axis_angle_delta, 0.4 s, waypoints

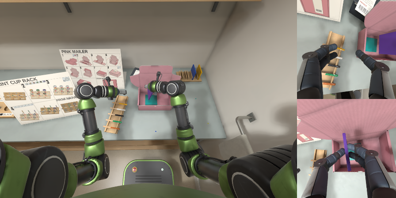R 581 -21 170, 57 17 -80, 0 -98 -20, 3, tips 0 -10 145, 12 9 147, -12 10 146. L 533 182 166, 47 -18 -86, 1 -98 21, 45, tips 0 32 145, 12 -31 146, -12 -30 146. Base. Head 0 58. Camera 102 1 800, 53 0 -85, 0 -100 0

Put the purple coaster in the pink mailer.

right position: 0.5 -0.4 -7.7; rotation: 1.00 0.01 0.00 12.9; gripper: 0.0; thumb: 0.0 1.1 -0.5; index: 0.0 -1.0 -0.4; middle: 0.0 -0.8 -0.3
left position: 0.0 -0.1 0.0; gripper: 4.5; thumb: 0.0 0.0 0.0; index: 0.0 0.0 0.0; middle: 0.0 0.0 0.0
base: 0.0 0.0 0.0
